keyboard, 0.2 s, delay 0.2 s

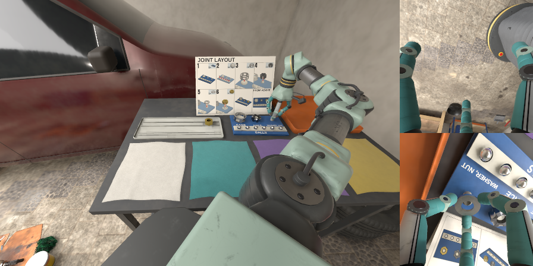R 380 428 621, 0 100 0, -100 0 -1, 38, tips 0 -25 147, 24 15 146, -23 14 147. L -489 312 -199, 0 100 0, 62 0 79, 142, tips 0 82 147, 71 -41 147, -71 -41 147. Base. Head -52 42. Camera 483, 0 67 74, 100 0 0

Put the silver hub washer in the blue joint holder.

R> f5 x15
